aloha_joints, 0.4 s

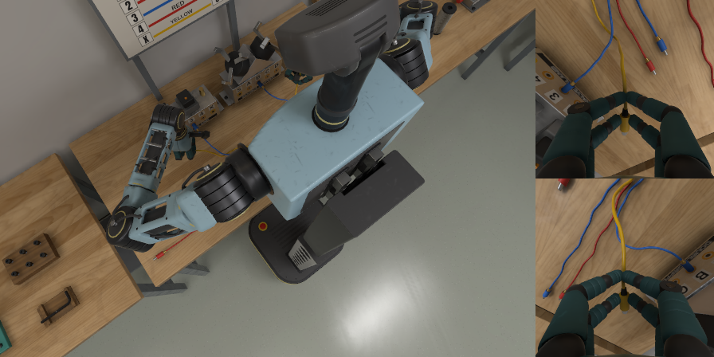R joints 42 61 -68 117 60 -81 13, 381 -236 147, 1 -1 -100, 75 66 0, 0, tips 19 -9 127, 19 4 125, -19 11 128, -19 -12 129. L joints 27 55 -51 117 54 -89 14, 383 230 148, 1 1 -100, -81 59 0, 0, tips 19 8 127, 19 -5 127, -19 -11 129, -19 12 129. Torso joints 900. Base. Camera -114 265 1147, 25 -18 -95, -60 -80 -1
[0.479, 0.957, -0.894, 2.037, 0.940, -1.551, 0.247, 0.00, 0.019, 0.008, 0.127, 0.019, -0.005, 0.127, -0.019, -0.011, 0.129, -0.019, 0.012, 0.129, 0.725, 1.056, -1.189, 2.041, 1.041, -1.420, 0.230, 0.00, 0.019, -0.009, 0.127, 0.019, 0.004, 0.125, -0.019, 0.011, 0.128, -0.019, -0.012, 0.129, 0.900, 0.000, 0.000, 0.000]

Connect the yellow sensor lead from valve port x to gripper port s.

[0.690, 0.704, -0.986, 1.952, 0.945, -1.728, 0.015, 0.00, 0.019, -0.021, 0.107, 0.019, 0.033, 0.091, -0.019, 0.033, 0.088, -0.019, -0.034, 0.088, 0.880, 0.771, -1.210, 1.950, 1.061, -1.609, 0.057, 0.00, 0.019, 0.019, 0.108, 0.019, -0.031, 0.094, -0.019, -0.032, 0.090, -0.019, 0.032, 0.089, 0.900, 0.000, 0.000, 0.000]
